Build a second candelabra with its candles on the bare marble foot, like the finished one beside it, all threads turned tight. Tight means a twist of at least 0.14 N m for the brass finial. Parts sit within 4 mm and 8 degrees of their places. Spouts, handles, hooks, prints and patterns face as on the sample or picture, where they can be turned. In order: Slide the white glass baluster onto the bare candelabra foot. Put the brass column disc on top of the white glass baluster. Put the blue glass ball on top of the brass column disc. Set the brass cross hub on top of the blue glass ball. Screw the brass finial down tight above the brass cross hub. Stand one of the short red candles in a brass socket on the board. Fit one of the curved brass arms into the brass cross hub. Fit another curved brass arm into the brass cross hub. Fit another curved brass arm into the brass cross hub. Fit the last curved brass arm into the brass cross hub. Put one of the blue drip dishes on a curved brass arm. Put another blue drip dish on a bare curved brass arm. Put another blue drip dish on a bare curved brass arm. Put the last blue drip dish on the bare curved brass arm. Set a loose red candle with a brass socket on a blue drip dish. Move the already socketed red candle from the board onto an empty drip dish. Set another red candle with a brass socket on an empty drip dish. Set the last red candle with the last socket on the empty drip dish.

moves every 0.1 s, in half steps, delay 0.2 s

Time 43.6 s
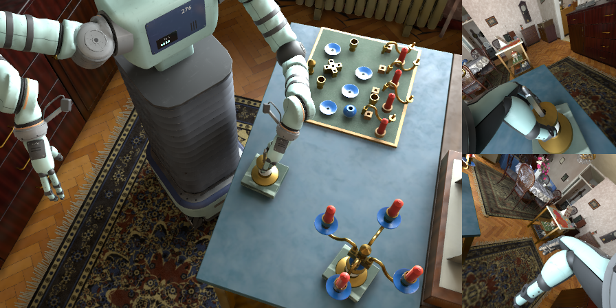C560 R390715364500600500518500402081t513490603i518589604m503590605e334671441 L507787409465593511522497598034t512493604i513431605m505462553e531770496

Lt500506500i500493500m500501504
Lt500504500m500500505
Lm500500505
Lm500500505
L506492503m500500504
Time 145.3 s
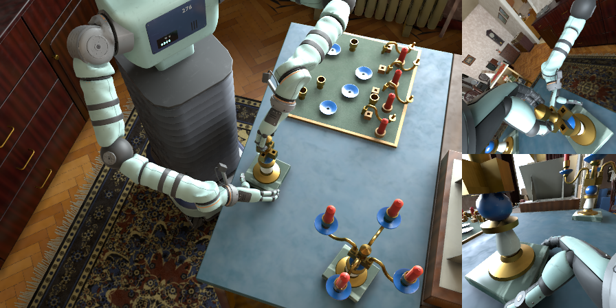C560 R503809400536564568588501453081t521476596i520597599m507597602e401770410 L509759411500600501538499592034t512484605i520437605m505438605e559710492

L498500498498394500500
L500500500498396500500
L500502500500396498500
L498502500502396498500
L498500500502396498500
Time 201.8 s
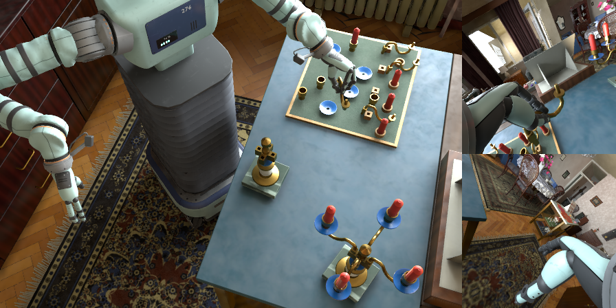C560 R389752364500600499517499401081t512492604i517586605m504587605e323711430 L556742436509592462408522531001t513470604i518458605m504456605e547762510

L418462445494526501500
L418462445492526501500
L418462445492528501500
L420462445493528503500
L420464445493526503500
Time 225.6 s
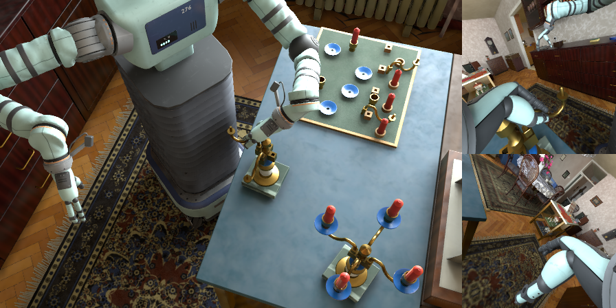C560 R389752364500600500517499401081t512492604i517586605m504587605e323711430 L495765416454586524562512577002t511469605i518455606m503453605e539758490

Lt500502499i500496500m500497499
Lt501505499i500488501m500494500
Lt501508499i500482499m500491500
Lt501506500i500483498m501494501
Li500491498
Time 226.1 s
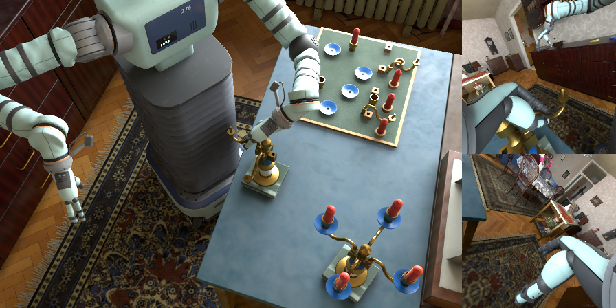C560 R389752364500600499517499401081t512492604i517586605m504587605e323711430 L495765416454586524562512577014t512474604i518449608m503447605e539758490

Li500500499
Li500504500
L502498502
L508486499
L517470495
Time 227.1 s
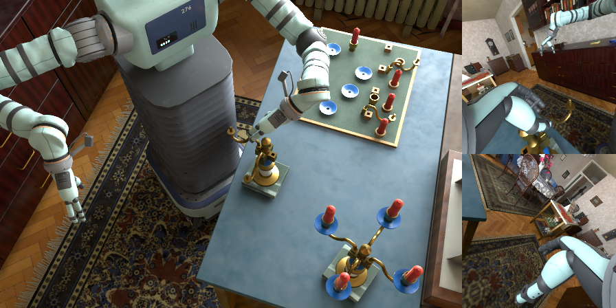C560 R389753364500600500517500401081t512492604i517586605m504587605e323711430 L504751416457588521562511578021t512478605i518444605m504444605e547749489

L588514552487490481500e531504566
L588524552487490481500e525506567
L587530550489490480500e519510568
L585532549489490480500
L585534549489492482500
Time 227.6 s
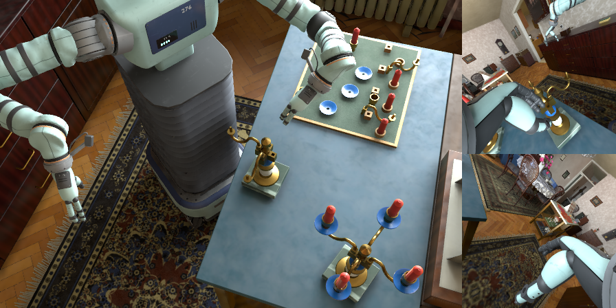C560 R389752364500600499517499401081t512492604i517586605m504587605e323711430 L528755429471596506556511582021t512478605i518444605m504444605e554751508

L585534549489492480500
L585534549489490480500e498514557
L583534549489490480500e493518552
L583534549489490480500e492516547
L585534549491490480500e488516543
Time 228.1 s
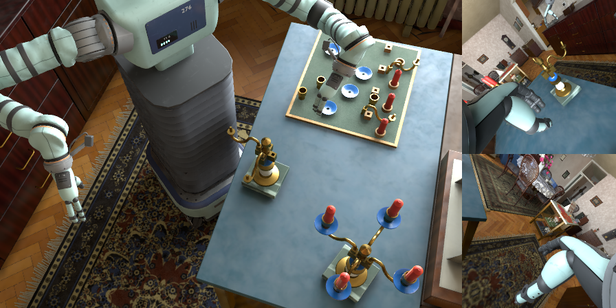C560 R389752365500600499517499401081t512492604i517586605m504587605e323711430 L552764442489599493550511586021t512478605i518444605m504444605e554756526

L585534547491490480500
L583536545492490478500
L582540545492490478500
L582544543491490480500e481522517
L580548540491492480500e479522506
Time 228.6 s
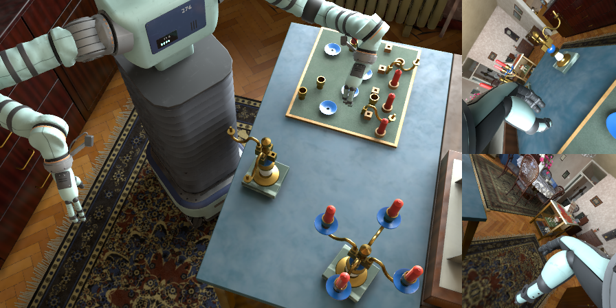C560 R389752365500600499517499401081t512492604i517586605m504587605e323711430 L577773454509598484544510589021t512478605i518444605m504444605e549762537

L572556531493492483500e482520499
L563560523496492485500e485518491
L543552512498496489500
L520540500
L507524497
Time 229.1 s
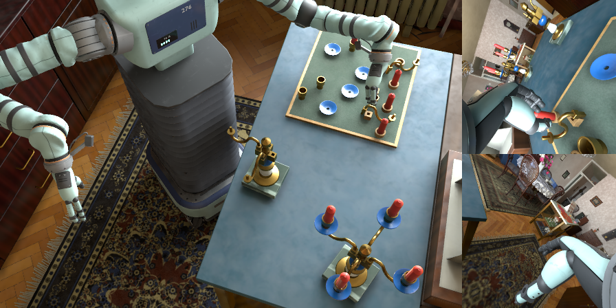C560 R389752365500600499517499401081t512492604i517586605m504587605e323711429 L595787462524595480540510591021t512478605i518444605m504444605e544767536

L500508498
hold
hold
hold
hold
hold
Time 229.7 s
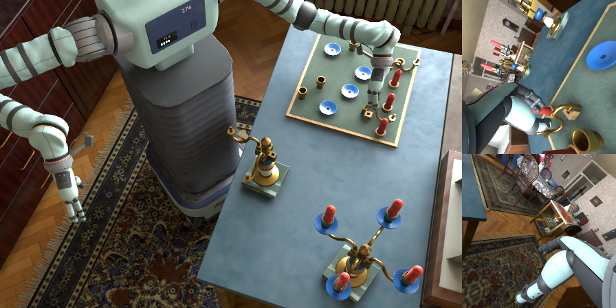C560 R389752364500600499517499401081t512492604i517586605m504587605e323711430 L596789461524595480540509591021t512478605i518444605m504444605e544768535

L498502500
hold
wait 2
L502516500500498500500
L506530499
L509540497
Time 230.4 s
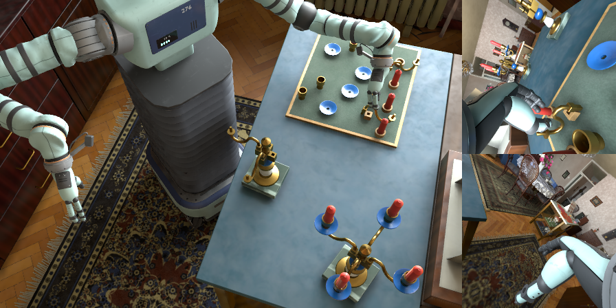C560 R389752365500600499517499401081t512492604i517586605m504587605e323711430 L596791461524595480539509592021t512478605i518444605m504444605e543768535

L509542495
L507536495
L505526497
L502512498
hold
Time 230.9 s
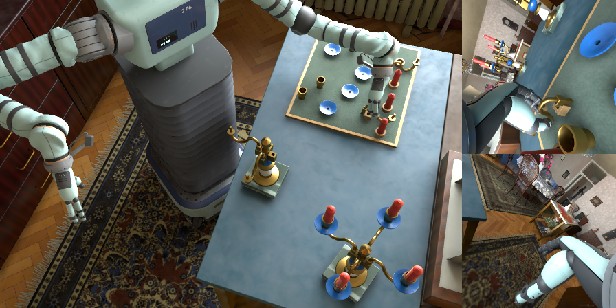C560 R389752364500600499517499401081t512492604i517586605m504587605e323711430 L599800459524595480539509592021t512478605i518444605m504444605e542770531

L500502502
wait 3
Lt501495500i500504500m500506500
hold
Lt500495500i500504500m500506500
Lt500495500i500505500m500506500
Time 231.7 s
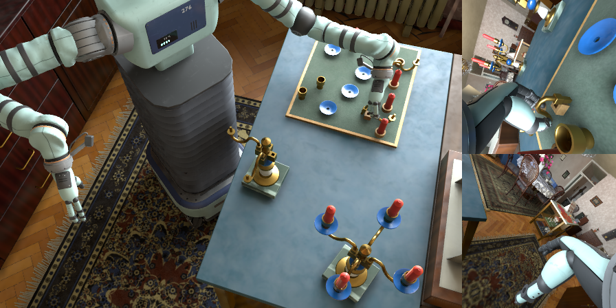C560 R389752364500600499517499401081t512492604i517586605m504587605e323711430 L599801459524595480539509592015t513475605i518447605m504448606e542770531

Lt500496500m500506500
Lt500495500i500505500m500506500
Lt500495500i500505500m500505499
Lt500499500i500501500m500501500
Lt501496498i500503498m500501499
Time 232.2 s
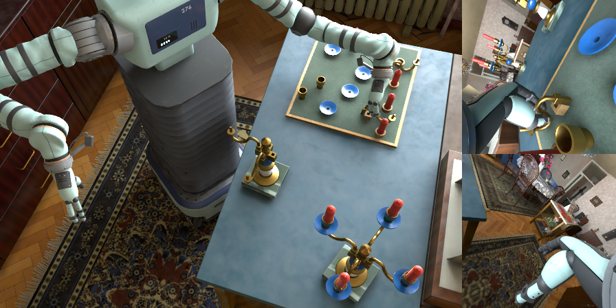C560 R389752364500600499517499401081t512492604i517586605m504587605e323711430 L599800459524595480539509592003t513469605i518452606m504456606e542770531

Lt501494498
Lt501493498i500505498m500503499
hold
Li499506499
hold
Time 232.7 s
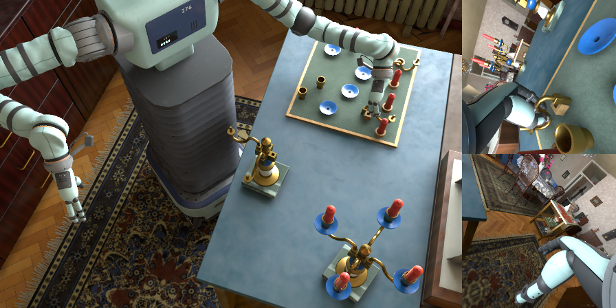C560 R389752364500600499517499401081t512492604i517586605m504587605e323711430 L599801459524595480539509592000t513468604i518451605m504459605e542770531

L500492502
L500476502
L500456500
L498434500e520480503
L487420494e520480503
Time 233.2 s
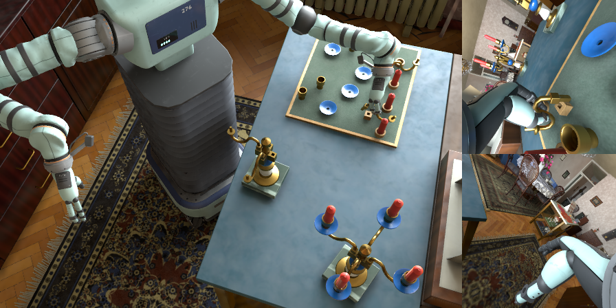C560 R389752364500600499517499401081t512492604i517586605m504587605e323711430 L599795459524595480539509592000t513468604i518452606m504459604e544768532

L473414481498500500500
L457420468496500497500
L440432459497500495500
L429446451497500493500
L424458446495500493500e496504475
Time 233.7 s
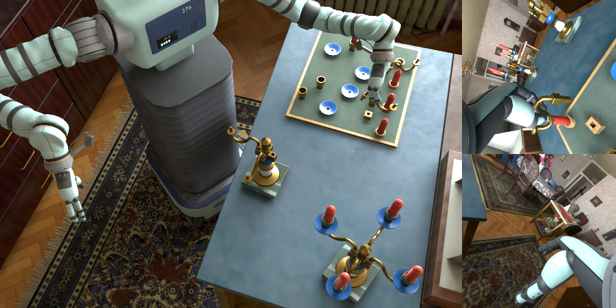C560 R389752365500600499517499401081t512492604i517586605m504587605e323711430 L590773453527594479539509592000t513468604i518452606m504459604e548764533

L421468443495500493500e492510466
L419474441495500493500e492508462
L417478441495500493500e491506458
L417480443495502495500e490506454
L417480443495502495500e489504447
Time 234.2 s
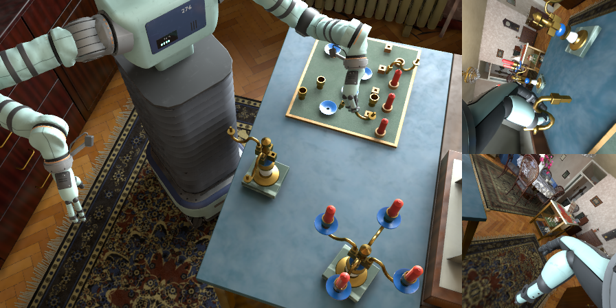C560 R389752364500600499517499401081t512492604i517586605m504587605e323711429 L568764436534591476539509592000t513468604i518452606m504459604e545767524

L419482441495500493500e486504441
L419482441495500493500e482500438
L417482443495500493500e481498436
L417482443495500493500e475496433
L417484443493500493500e472496430
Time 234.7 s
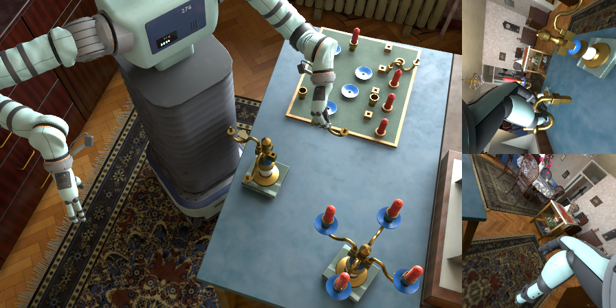C560 R389752364500600499517499401081t512492604i517586605m504587605e323711430 L545759419540587473539510591000t513468604i518452606m504459604e540768508

L421488443495500493500e467494433
L424492446495502493500e464492437
L437500456495502493500
L458512474
L478514488498500500500
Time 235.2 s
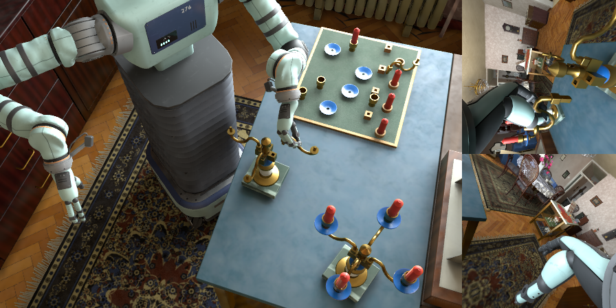C560 R389753364500600500517500401081t512492604i517586605m504587605e323711430 L524756404546583469540511591000t513468604i518452606m504459604e531767492

hold
hold
hold
hold
hold
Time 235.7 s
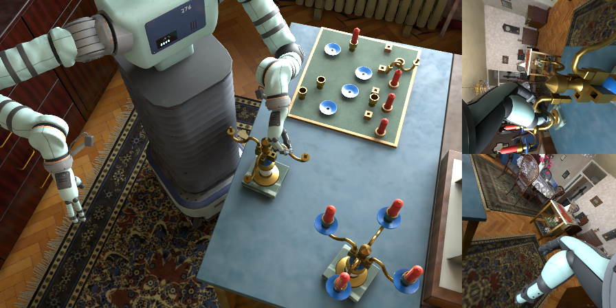C560 R389752364500600499517499401081t512492604i517586605m504587605e323711430 L522757402546583469540512591000t513468604i518452606m504459604e529768491

hold
L501502504
hold
L501500504
hold
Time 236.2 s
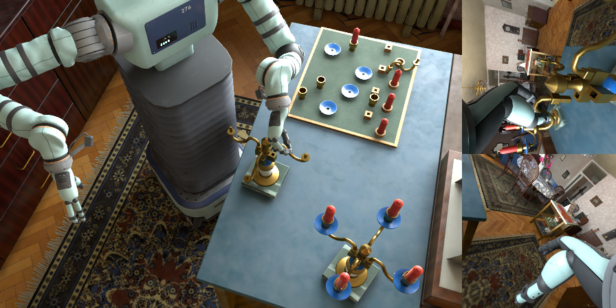C560 R389752364500600500517499401081t512492604i517586605m504587605e323711430 L522758402546583469540512591000t513468604i518452606m504459604e529768491

hold
L497506504492500501500t502495498i500507497
L495510507486500502500
L494512509483498503500
L495510507483498503500
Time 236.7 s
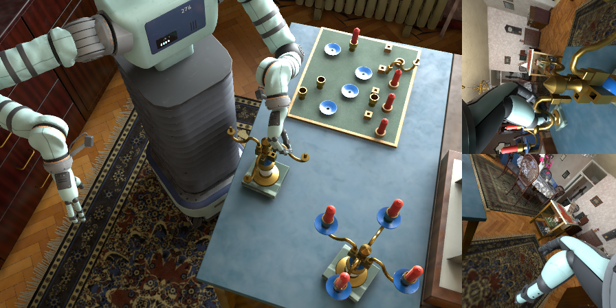C560 R389753364500600500517500401081t512492604i517586605m504587605e323711430 L521758402546581464540517590000t513469604i518453605m504460604e529770494

L497508506490500500500
hold
hold
hold
L502502500
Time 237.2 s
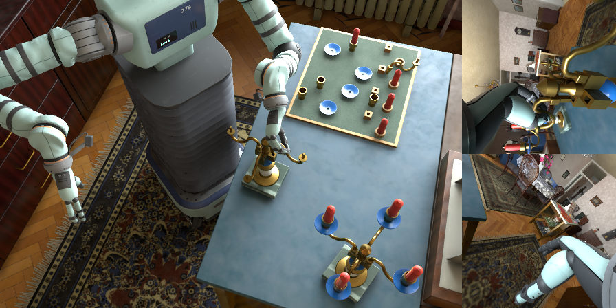C560 R389752364500600500517499401081t512492604i517586605m504587605e323711430 L520760403545579458539524589000t513469604i518453605m504460604e528773498

L502504498
L502506498
L502506500
L502506502
L501508504
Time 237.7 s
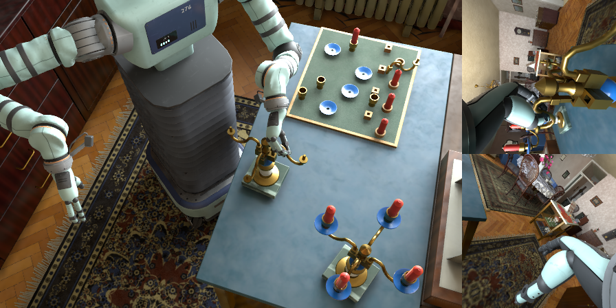C560 R389752364500600499517499401081t512492604i517586605m504587605e323711430 L521761402545579458539524589000t513469604i518453605m504460604e528773498

L499508504
L500508502
hold
hold
hold
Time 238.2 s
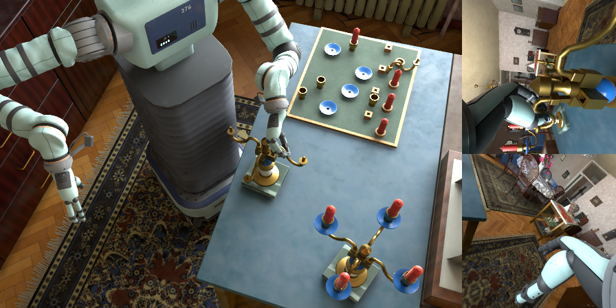C560 R389752364500600500517499401081t512492604i517586605m504587605e323711430 L521762402545579459539524589000t513469604i518453605m504460604e528773499

hold
hold
hold
hold
hold
L497506506499496494500
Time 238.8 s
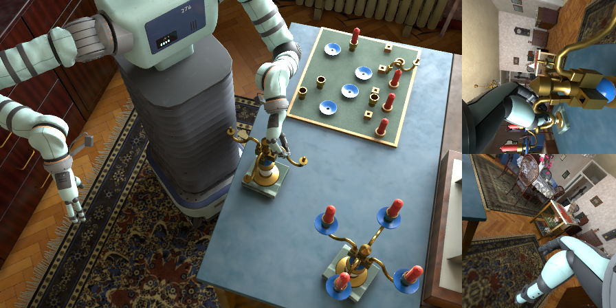C560 R389752364500600499517499401081t512492604i517586605m504587605e323711430 L521762402545579459539524589000t513469604i518453605m504460604e528773499

L497510508500492490500
L497514506505498495500
L500516502510506504500
L502510502
hold
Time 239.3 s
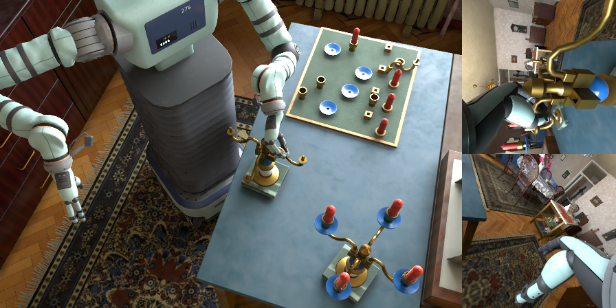C560 R389752364500600499517499401081t512492604i517586605m504587605e323711430 L520765402548579462539519590000t513469604i518453605m504460604e527774499

L499502504502500500500
hold
hold
Lt502495499i499504499
Lt501498500i500501500
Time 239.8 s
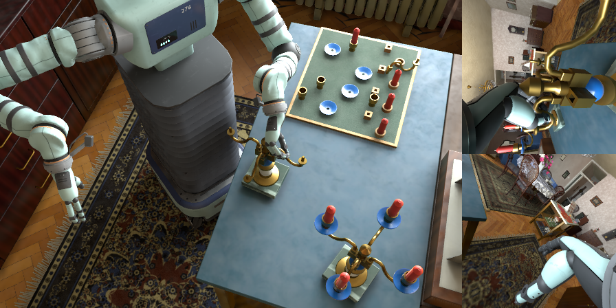C560 R389752364500600499517499401081t512492604i517586605m504587605e323711430 L520766402547580463540518590000t513469604i518453605m504460604e527773499

Lt500501500i500499500m500499500
Lt500501500m500498500
Lt500502499i500498499m500497500
Lt500502500i500498500m500497500
Lt500506500i500494500m500492500
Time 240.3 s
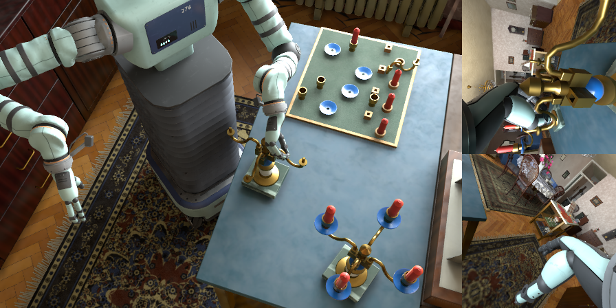C560 R389752364500600499517499401081t512492604i517586605m504587605e323711430 L520766402547580463540518590004t513471605i518451605m504458604e527773499

Lt500506500i500494500m500488501
hold
Li499498500m500493501
Lt499501500i499499500
hold
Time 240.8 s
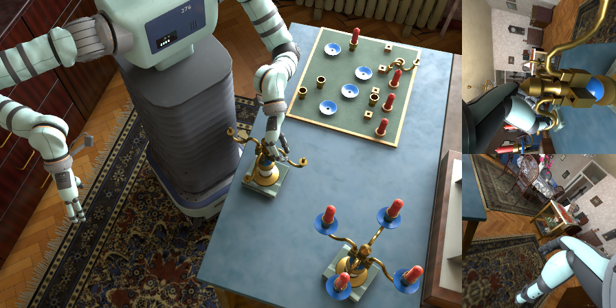C560 R389752364500600500517499401081t512492604i517586605m504587605e323711429 L520766402547580463540518590019t513477604i518445605m504446605e527773499

L499500504
L492488509
L485470516
L486446520
L496430526
L527444543502496502500
